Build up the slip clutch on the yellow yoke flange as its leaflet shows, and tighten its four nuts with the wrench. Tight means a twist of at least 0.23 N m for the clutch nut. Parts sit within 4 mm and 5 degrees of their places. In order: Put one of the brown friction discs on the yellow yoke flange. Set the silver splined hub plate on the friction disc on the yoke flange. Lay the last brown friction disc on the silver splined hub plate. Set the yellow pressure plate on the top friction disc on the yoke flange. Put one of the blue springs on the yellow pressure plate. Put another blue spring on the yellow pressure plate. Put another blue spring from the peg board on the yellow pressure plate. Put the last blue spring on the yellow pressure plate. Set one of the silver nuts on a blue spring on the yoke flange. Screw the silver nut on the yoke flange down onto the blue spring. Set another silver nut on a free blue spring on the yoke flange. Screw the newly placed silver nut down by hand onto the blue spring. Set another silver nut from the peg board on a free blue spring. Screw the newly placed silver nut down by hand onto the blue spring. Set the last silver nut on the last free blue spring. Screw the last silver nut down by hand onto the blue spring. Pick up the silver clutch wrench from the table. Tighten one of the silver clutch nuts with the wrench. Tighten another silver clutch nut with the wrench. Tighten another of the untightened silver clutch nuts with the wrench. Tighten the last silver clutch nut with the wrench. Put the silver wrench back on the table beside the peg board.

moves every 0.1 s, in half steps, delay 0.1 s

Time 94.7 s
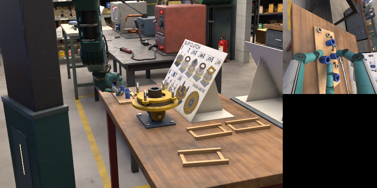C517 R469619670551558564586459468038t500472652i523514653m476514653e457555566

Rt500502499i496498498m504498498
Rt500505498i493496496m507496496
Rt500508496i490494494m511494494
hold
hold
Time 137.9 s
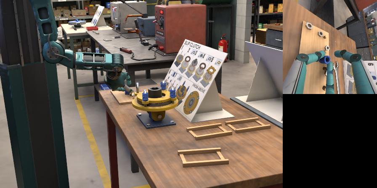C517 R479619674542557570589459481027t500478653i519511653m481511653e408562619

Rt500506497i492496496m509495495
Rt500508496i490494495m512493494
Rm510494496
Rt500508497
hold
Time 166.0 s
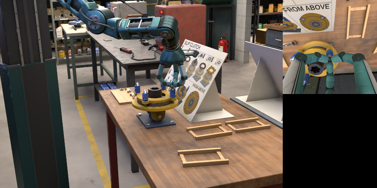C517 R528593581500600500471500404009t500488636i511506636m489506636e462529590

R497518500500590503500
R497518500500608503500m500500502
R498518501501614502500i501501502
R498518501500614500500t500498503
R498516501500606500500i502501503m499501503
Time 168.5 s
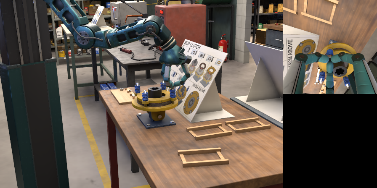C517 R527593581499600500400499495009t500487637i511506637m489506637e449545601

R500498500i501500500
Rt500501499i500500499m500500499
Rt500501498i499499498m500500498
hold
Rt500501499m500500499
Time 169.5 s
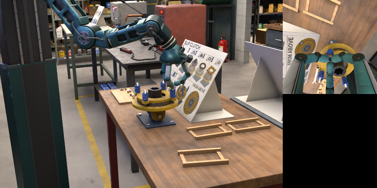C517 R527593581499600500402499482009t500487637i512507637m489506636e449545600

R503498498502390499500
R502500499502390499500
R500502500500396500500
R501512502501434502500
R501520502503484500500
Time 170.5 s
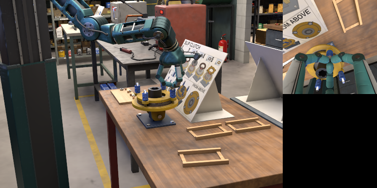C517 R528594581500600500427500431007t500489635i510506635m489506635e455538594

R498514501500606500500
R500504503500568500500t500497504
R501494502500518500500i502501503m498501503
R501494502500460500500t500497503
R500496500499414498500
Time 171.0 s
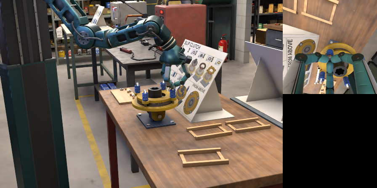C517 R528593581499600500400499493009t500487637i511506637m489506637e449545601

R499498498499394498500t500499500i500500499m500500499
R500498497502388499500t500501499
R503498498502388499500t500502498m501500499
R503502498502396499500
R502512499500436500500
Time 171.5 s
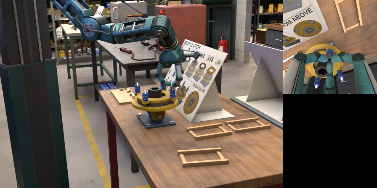C517 R527593581500600500446500416010t500486638i511506637m488507637e458535593

R500520500500486500500
R497520500500544500500
R497518500501588502500
R498518501501608502500
R498518501500614503500t500498503
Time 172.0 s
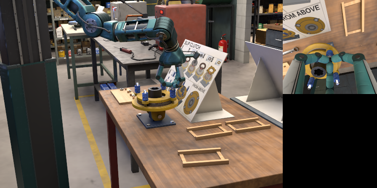C517 R528594581500600500443500418008t500488635i512507637m490506635e458535592

R500518503498614501500i499499499m498501503
R500514503500606500500
R501504502499568498500t500497504m498501504
R501492502500518500500t500497504
R501492502500460500500t500497504m497501504
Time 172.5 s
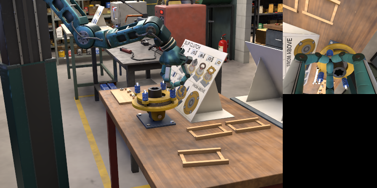C517 R527594581500600500400500494008t500488635i512507637m490506636e449545601

R501496502499414498500m499501501
R500498500499394498500t500501499m500500499
R500498497500390500500m501500498
R502498496500388500500t500502497
R502502499502396499500
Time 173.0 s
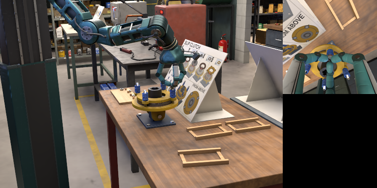C517 R527593581499600499430499429010t500486638i511506636m488507637e455539594

R503512500502436499500t500500499
R500522500500486500500
R497520500500544500500
R497518500501588502500t500499502i501501502
R497518500501608502500m499500502
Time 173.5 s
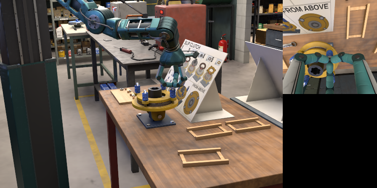C517 R528594581501600499459500409007t500488635i510506635m489506635e460532591

R500518500501614502500t500499503m499501503
R498518501500616500500i502501503
R498514501500606500500t500498504m498501504
R500504503500568500500i503502504
R501494502500518500500t500497503
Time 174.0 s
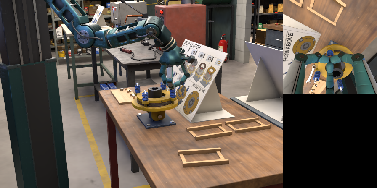C517 R528594581500600500401500485006t500489635i510506635m490506635e449545600

R501494502500460500500t500497503
R499496498500414500500i502501501
R499498498500392500500t500500499i501500500m500500499
R502498499499388498500t500501498i500500499m501500498
R503500498500390497500t500502497i499499498
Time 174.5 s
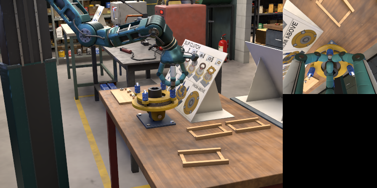C517 R527593581499600500417499445012t500485639i513507638m488507638e452541596

R503502498502398499500
R502512499500436500500
R500520500500484500500
R498518501500542500500t500500501
R497518500501590502500
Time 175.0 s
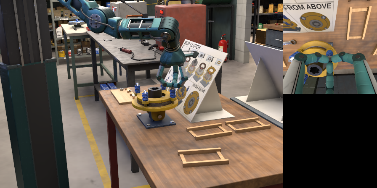C517 R528594581500600500471500404009t500488635i512507637m489506635e462529590

R498516501501610502500t500499503m499500503
R498516501501614502500
R498516501500614500500t500498504i499499500
R500514503500606500500t500497504m498501504
R501504502500566500500
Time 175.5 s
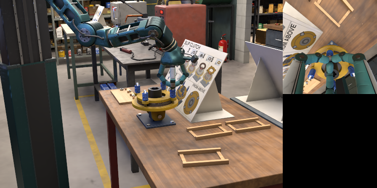C517 R528594581500600500406500467008t500489635i512507637m490506635e450543598

R501496502500526500500t500497504i498499499m498501504
R501494502t500497504m497501503
R501496502
Ri500500499
Rt500500498i501500500m500500499
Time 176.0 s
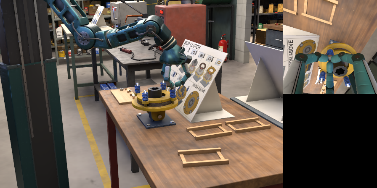C517 R528593581500600501400500496010t500486639i510506636m488507638e448545601

Rt500501497
Rt500502497m501499498
Rt500501499
hold
R500498500500492500500
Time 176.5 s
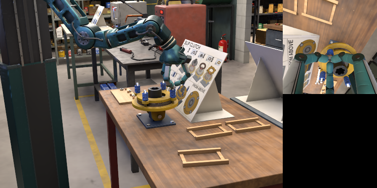C517 R528593581500600500400500496009t500487637i511506636m489507637e448545601

R498498501498454501500
R500500500498412501500
R502500499500394500500
R502500496502390499500
R500500497503388500500
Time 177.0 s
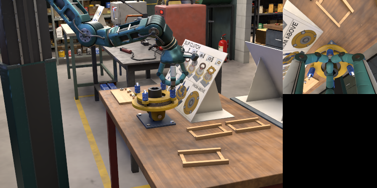C517 R527593581499600499416499445009t500487637i511506636m489507637e452541597

R500500500503396500500
R501510502502434499500
R501522502500486500500
R499520498498544501500
R499518498500588500500
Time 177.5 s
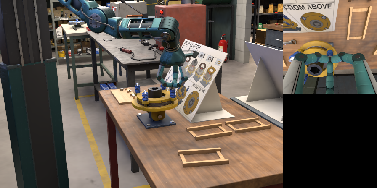C517 R528594581500600500470500404008t500488635i511506635m489506635e463529590

R497518500501610502500
R498518501501614502500i501501502m499500502
R498518501500614500500t500498503m499501503
R498514501500606500500i502501503
R500504503500568500500t500498504
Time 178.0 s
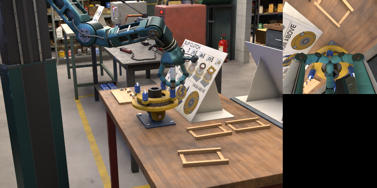C517 R528594581500600500406500467007t500488635i510506635m490506635e450543598

R501494502500518500500t500498504m498501504
R501494502500460500500t500498503i502501503
R502496499500414500500t500498502i501500501m499501501
R499498498500392500500i500500499m500500499
R500498497499388498500t500500499
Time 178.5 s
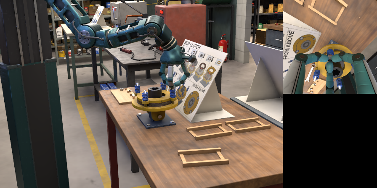C517 R528593581499600500407499464011t500486639i512507638m489507638e450543598

R502500499502390499500t500502498i499500499
R502502499502396499500t500502497m500500499
R502512499502436499500
R500520500500486500500
R497520500500542500500
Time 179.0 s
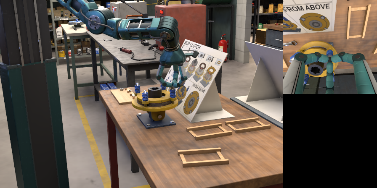C517 R528594581500600500471500404009t500487637i511506636m489506636e462529590

R497518500500588503500
R497518500501610502500
R498518501501614502500t500502500m499500503
R498516501500614500500i502501503
R498514501500606500500m499501504
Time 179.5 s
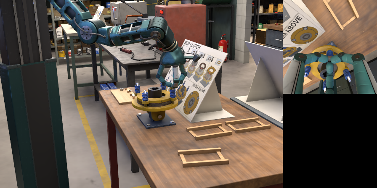C517 R528594581500600500415500448008t500486636i510506635m489506634e452541596

R500504503500568500500i503502504
R500494503500518500500
R500492500499460498500t500502499m498501503
R499496498499414498500
R499498498500394500500t500500499m499500500
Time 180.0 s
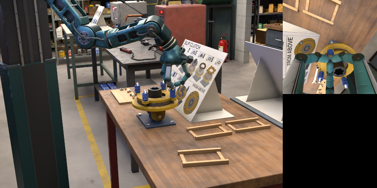C517 R528593581499600500402499482009t500488637i512507638m489506638e449545600

R500498497502390499500t500499500i500500499m500500499
R503498498502388499500i499499498m500500498
R504502499502396499500
R503512500500434500500m500500499
R500520500500484500500
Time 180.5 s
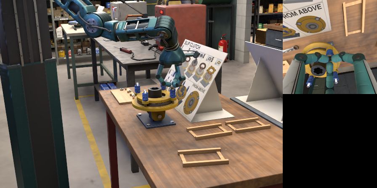C517 R528593581500600500463500407010t500487636i512507637m489507637e461531591

R497520500500544500500m500500501
R497518500500590500500t500499502
R498516501501610502500
R498516501501612502500t500498503m499501503
R500516503500614500500t500498504m499501504
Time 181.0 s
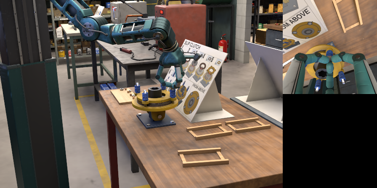C517 R528594581500600500427500431008t500489634i512507637m490506634e455538594

R500514503500606500500t500497504
R501504502500568500500m498501504
R501494502500518500500t500497504i499499500
R501494502497460500500t500497504m497502504
R501496502497414500500m499501501
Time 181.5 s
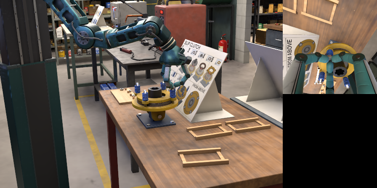C517 R527593581500600501400500493009t500487637i512507637m489506637e449545601

R500498500500394500500t500499501m500500499
R500498497502390499500t500501498
R502498496502388499500t500502497
R503502498502396499500m500500499
R503512500502434499500
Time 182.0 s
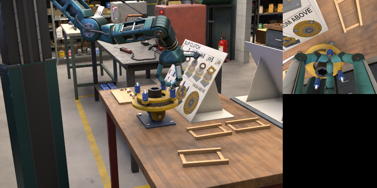C517 R527593581500600499446499416010t500486638i511506637m489507637e458535593

R500522500500484500500
R497520500498544501500
R497520500500590503500i501501501
R497518500501610502500t500499502m500500502
R498518501501614502500i502501502
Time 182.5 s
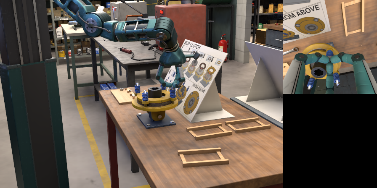C517 R528594581500600499443500418007t500488635i510505635m489506635e458535593

R498518501500614500500t500498503i503502503m499501503
R498516501500606500500
R500504503500568500500t500497504m499501504
R500496503
R501494502t500497503i503502503m498501503
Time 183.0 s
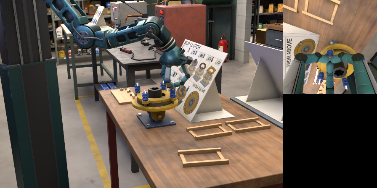C517 R527594581500600500400500494007t500488636i511506636m490506636e449545601

R502496499i501500500
Ri499499499
Rt500501499m499500500
Rt500502498m500500498
hold
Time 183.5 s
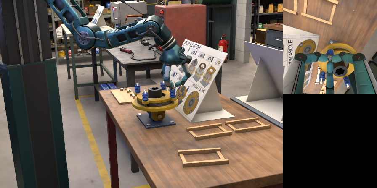C517 R528593581500600500400500496011t500485638i512507637m488507639e449545601

hold
hold
R498500501500454500500
R498500501500408500500
R502498499500392500500
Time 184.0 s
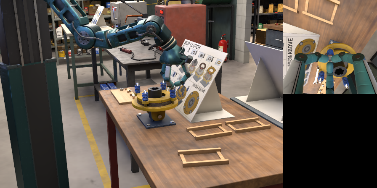C517 R527593581499600500402499483010t500487637i511507637m489507637e449545600

R502498496502388499500
R503500498502388499500
R502502499502396499500
R500510500501436502500
R498520501501486502500
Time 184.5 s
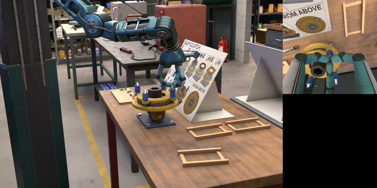C517 R528594581500600499463500407010t500487637i511507637m489507637e461531591

R498520501500544500500
R497518500500588500500m500500502
R497518500501610502500
R498518501501614502500t500498503
R498516501498614501500m499501503
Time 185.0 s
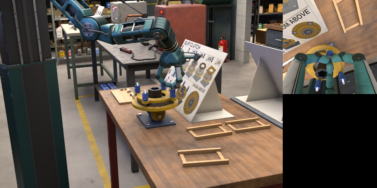C517 R528594581500600500427500432008t500489634i512507637m490506634e455538594

R500514503500606500500t500497504m499501504
R500504503500566500500
R501492502500518500500t500496504i499499499m498501504
R501494502500460500500t500497504
R501496502500414500500t500498502
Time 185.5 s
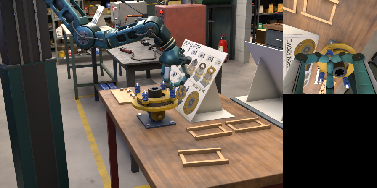C517 R527594581499600500400499493009t500487637i512507637m489506637e449545601

R500498500499394498500t500501499m500500499
R500498497500390497500t500502498
R502498496502388499500t500502498
R502500499500396500500t500502498m500500499
R503512500500434500500
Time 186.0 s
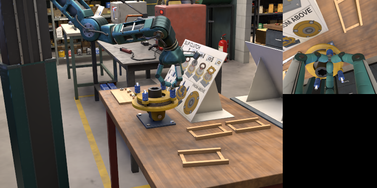C517 R527593581500600500446500416009t500487637i511506636m489506637e458535593

R501522502501486502500
R499520498500544500500
R497518500500588500500t500499502i501501502
R497518500501608502500
R498518501501614502500t500498503m499501503
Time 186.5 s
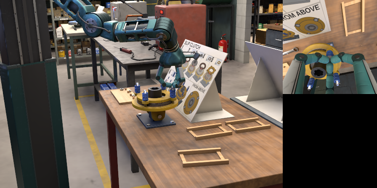C517 R528594581501600500443500418006t500489634i510506635m490506634e458535593

R498518501500616500500t500497503i502501503
R498514501500606500500t500497504m499501504
R501504502500566500500t500496504i503502504m498501504
R501494502500518500500
R501494502500460500500t500497503
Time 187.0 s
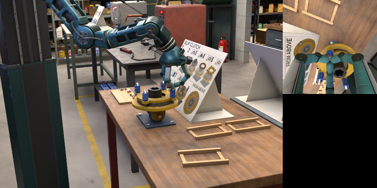C517 R527594581500600500400500493007t500488636i510506636m490506636e449545601

R500496500500414500500
R500498497499394498500t500501499i500500499m500500499
R500498497499390498500t500502498
R502498499500390500500
R502502499503396500500i499500499m500500499
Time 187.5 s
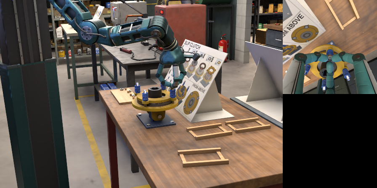C517 R527593581500600499430499429011t500486638i512507637m489507637e455539595

R503512500502436499500
R502522499502484499500
R499520498500542500500
R497518500500590503500
R497518500500610503500m500500502
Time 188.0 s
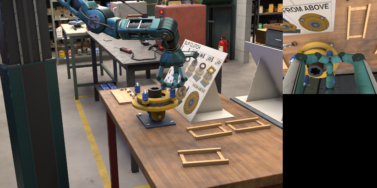C517 R528594581501600500460500408008t500488635i510506635m489506635e461531591

R498518501501614502500i501501502
R498518501500614500500t500498503m499500503
R498516501500606500500i502501503
R498504501500566500500
R501494502500518500500t500497503i502501503m498501503
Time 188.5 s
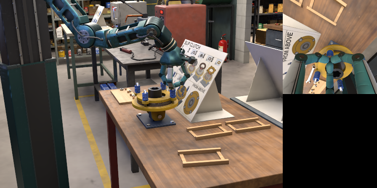C517 R528594581500600500401500485007t500488635i510506635m490506635e449545600

R501494502500460500500t500497503m498501503
R500496500499414498500t500498502m499501501
R499498498499394498500t500501499i500500499m500500499
R500498497500390500500
R503498498500390500500
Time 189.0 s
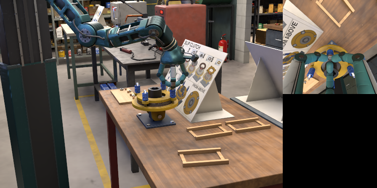C517 R527594581499600500417499445011t500485638i512507638m488507638e452541596

R503502498502396499500t500501499
R502512499502434499500
R500520500502484499500
R497520500500544500500
R497518500500590503500
